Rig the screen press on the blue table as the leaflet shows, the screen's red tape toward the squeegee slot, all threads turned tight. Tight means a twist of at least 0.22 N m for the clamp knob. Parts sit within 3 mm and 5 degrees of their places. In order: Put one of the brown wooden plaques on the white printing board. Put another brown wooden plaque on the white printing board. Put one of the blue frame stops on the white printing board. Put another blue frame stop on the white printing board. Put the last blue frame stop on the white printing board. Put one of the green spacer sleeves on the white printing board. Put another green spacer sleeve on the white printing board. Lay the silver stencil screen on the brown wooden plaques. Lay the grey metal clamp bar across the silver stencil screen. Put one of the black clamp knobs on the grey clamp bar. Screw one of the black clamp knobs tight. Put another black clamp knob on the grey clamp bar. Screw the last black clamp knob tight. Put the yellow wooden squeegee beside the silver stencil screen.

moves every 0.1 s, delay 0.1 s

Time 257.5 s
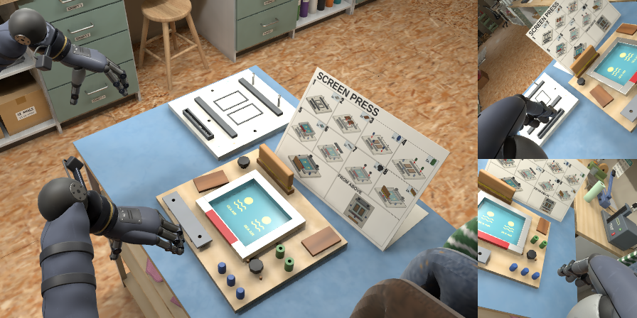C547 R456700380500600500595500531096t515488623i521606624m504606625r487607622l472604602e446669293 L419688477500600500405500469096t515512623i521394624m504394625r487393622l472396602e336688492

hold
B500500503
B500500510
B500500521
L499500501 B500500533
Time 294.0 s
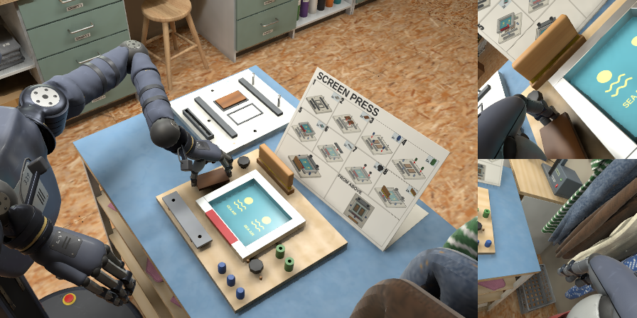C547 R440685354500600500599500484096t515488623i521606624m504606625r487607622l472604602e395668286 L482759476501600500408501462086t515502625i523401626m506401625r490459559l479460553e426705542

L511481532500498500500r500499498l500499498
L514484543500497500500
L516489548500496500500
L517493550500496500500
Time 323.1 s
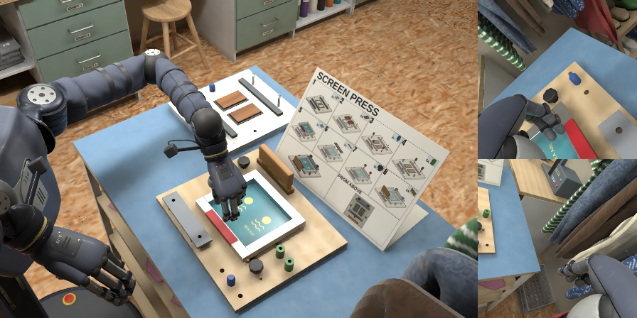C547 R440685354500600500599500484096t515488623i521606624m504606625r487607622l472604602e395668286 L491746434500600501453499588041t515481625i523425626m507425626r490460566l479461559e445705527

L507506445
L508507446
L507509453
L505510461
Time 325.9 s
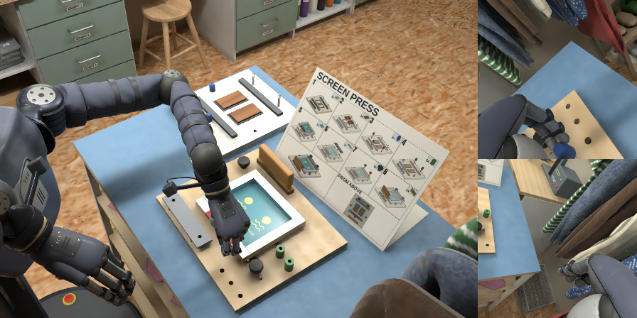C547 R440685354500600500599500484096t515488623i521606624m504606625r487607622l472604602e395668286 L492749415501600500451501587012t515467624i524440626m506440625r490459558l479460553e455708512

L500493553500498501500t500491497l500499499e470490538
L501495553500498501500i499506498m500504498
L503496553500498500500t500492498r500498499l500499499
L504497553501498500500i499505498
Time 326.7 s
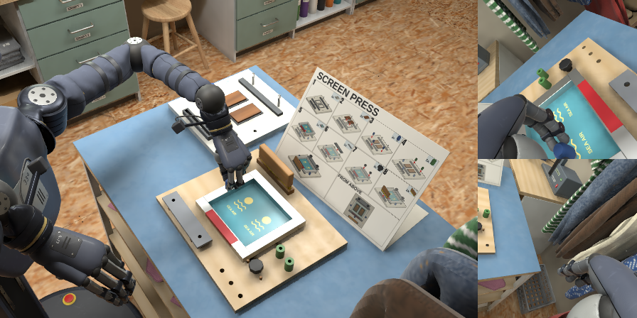C547 R440685354500600500599500484096t515488623i521606624m504606625r487607622l472604602e395668286 L495744462500600500446500584013t515468624i524440625m506440625r490457556l478458551e429702540

L508500553500498500500t501488497i499507498
L509501552501497500500
L510502552
L511504552500498501500t501489497
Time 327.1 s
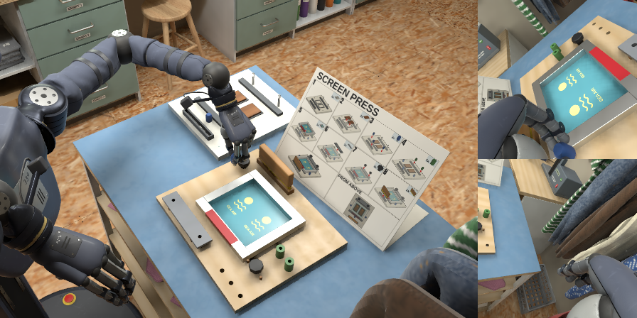C547 R440685354500600500599500484096t515488623i521606624m504606625r487607622l472604602e395668286 L499745487501600500443500582012t515467624i524440625m506440625r490457556l478458551e417700547

L512504552500498500500t501490497i498506498
L513505551501498500500t501491497m500504498
L515507550501498500500t501492498e505498499
L517508546500498500500i499505499
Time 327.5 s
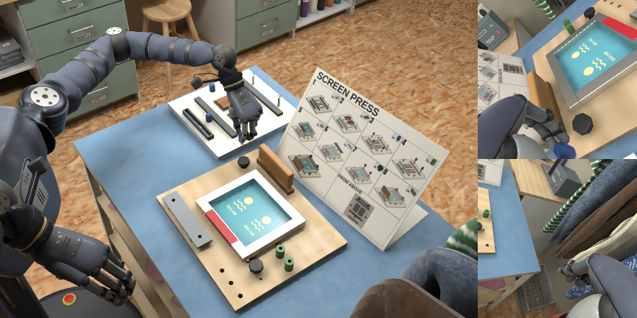C547 R440685354500600500599500484096t515488623i521606624m504606625r487607622l472604602e395668286 L504746507500600500441500581013t515468624i524440625m506440625r490457556l478458551e416700547

L518508540t501490497i499506498
L517510531501499500500t501489497
L513510520501499500500
L507510510501499500500t501490497
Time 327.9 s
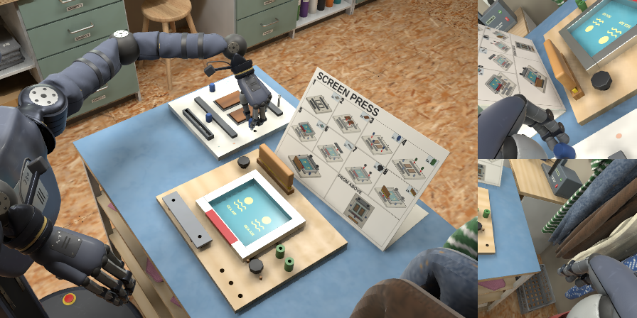C547 R440685354500600500599500484096t515488623i521606624m504606625r487607622l472604602e395668286 L513751526500600500439500579013t515468624i524440625m506440625r490457556l478458551e423701544

L503506504
hold
hold
Lt502489497
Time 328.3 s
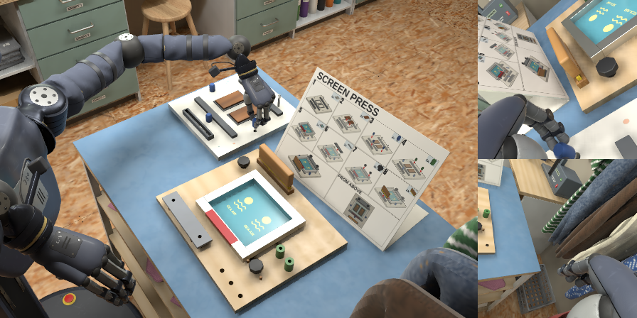C547 R440685354500600500599500484096t515488623i521606624m504606625r487607622l472604602e395668286 L514753527500600500439500579013t515468624i524440625m506440625r490457556l478458551e424702543

hold
L500502499500500501500
L500504499
L501504500499500501500
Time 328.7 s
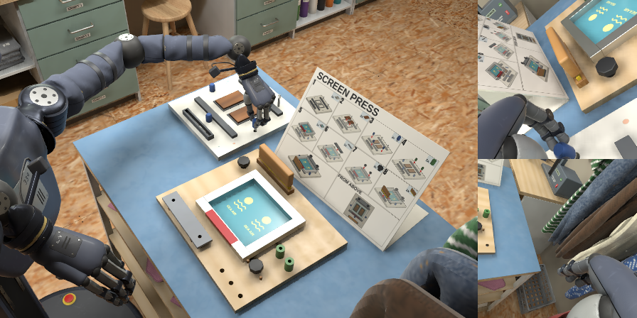C547 R440685354500600500599500484096t515488623i521606624m504606625r487607622l472604602e395668286 L514754527499600500439499579013t515468624i524440625m506440625r490457556l478458551e424702543

L501504500
L500504500
L499504500
L500503500
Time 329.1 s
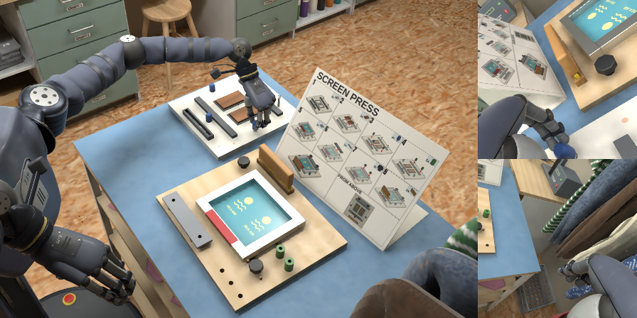C547 R440685354500600500599500484096t515488623i521606624m504606625r487607622l472604602e395668286 L514756527499600499439500579013t515468624i524440625m506440625r490457556l478458551e424703543

hold
hold
hold
L499505500
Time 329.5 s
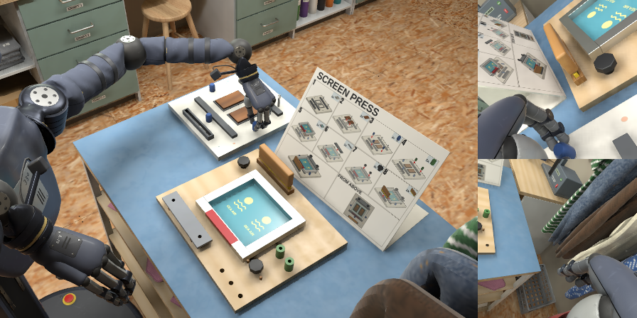C547 R440685354500600500599500484096t515488623i521606624m504606625r487607622l472604602e395668286 L514756527499600499439500579013t515468624i524440625m506440625r490457556l478458551e425703543

L499510500500499499500
L499508500
hold
Lt500488497i499507498m500504499
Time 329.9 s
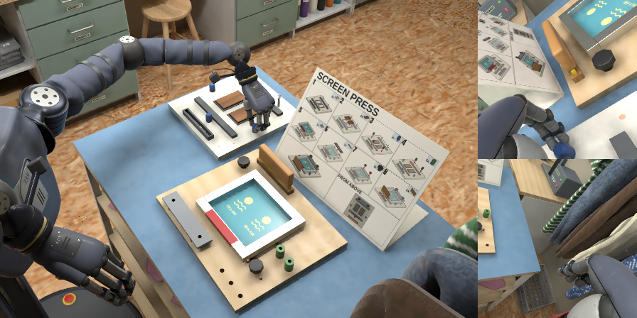C547 R440684354500600500599500484096t515488623i521606624m504606625r487607622l472604602e395668286 L514759527500600499438500578013t515468624i524440625m506440625r490457556l478458551e424704543

hold
Lt500491498i499505499
L500501500t500497499i499502499m500501499
Lt500501500i500499500m500499500
L500501500t500502500i500498500m500498500
L500498500t500503500i500497500m500497500
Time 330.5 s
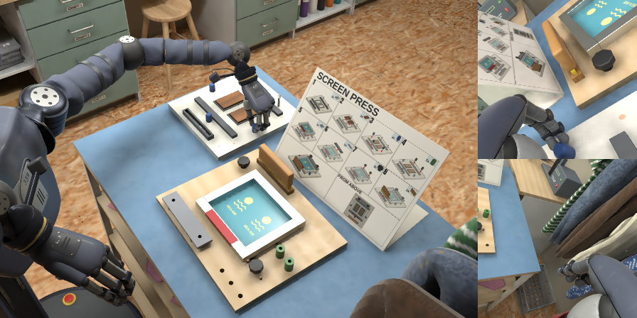C547 R440685354500600500599500484096t515488623i521606624m504606625r487607622l472604602e395668286 L514759527500600499438500578016t515469624i524438626m506439625r490457556l478458551e424704543

L500489500t500504500i500496500m500496500
L499478497t500512500i500487500m500488500r500502504l500502504
L495470485500498500500m500488500r500501503l500501503
L490467471500495500500r500502507l501502506
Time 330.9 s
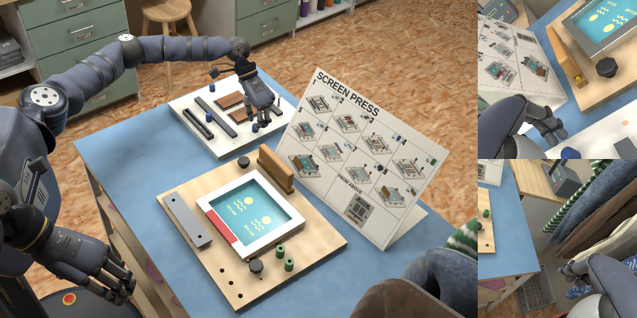C547 R441685354500600500599500484096t515488623i521606624m504606625r487607622l472604602e395668286 L514752526499600499438500578031t515476625i524430626m506431625r490458558l478459553e423703543

L490468460500492500500l501500503
L493472453500491500500r500500504l500500503
L498477448500491500500r500500502l500500502
L501482446500490500500r500500502e509494497
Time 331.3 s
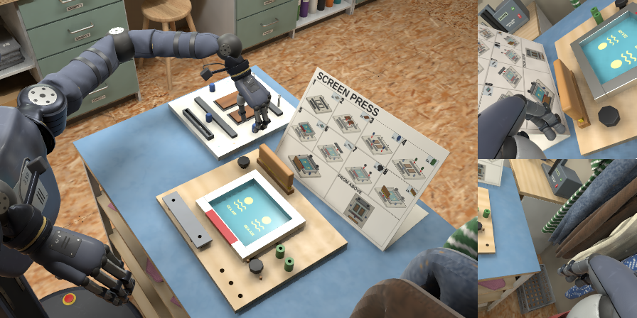C547 R440684354500600500599500484096t515488623i521606624m504606625r487607622l472604602e395668286 L510738505500600500428500569042t515482624i524425626m507425625r490459564l478460557e419699546

L502486445499490500500e515497493
L503489444499489500500r500500502l500500501e521499490
L504493444500489501500
L506494444500489500500
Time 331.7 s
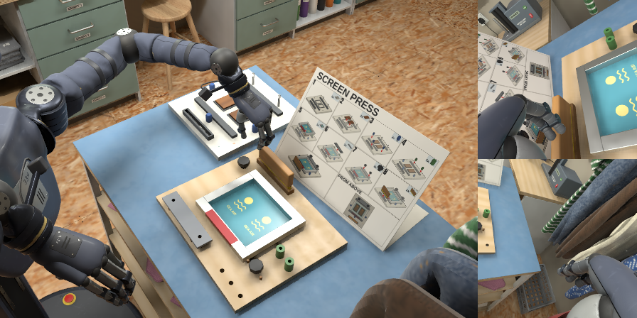C547 R440685354500600500599500484096t515488623i521606624m504606625r487607622l472604602e395668286 L511733481500600500418500557042t515482624i524425626m507425625r490459566l478460559e428698541

L507497443500488500500
L508498444500488500500l501501501
L510500444499488500500
L511503444499488500500
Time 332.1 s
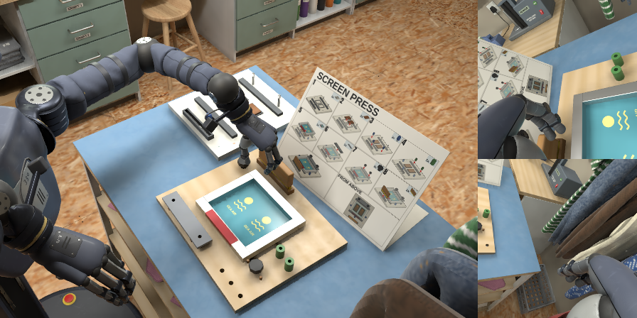C547 R440685354500600500599500484096t515488623i521606624m504606625r487607622l472604602e395668286 L513732460500600500410500544042t515482624i524425626m507425625r490459566l479461560e439698533

L512506444500488499500e536500460
L513508445501488499500
L514510446500489500500
L515514448500490500500
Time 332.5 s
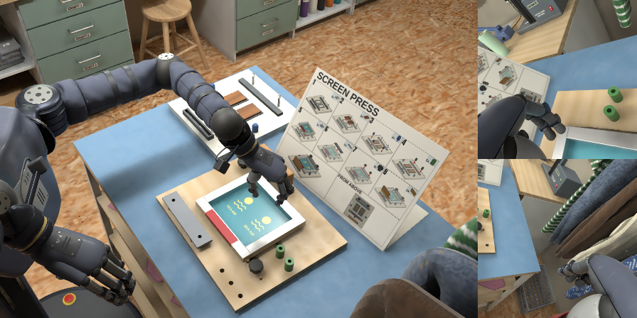C547 R440685354500600500599500484096t515488623i521606624m504606625r487607622l472604602e395668286 L519736432500600500403500525042t515482624i524425626m507425625r490459566l479461560e458700510

L517519450500490499500
L519522454500490499500e518506450
L519523462500491500500
L517523471500492499500
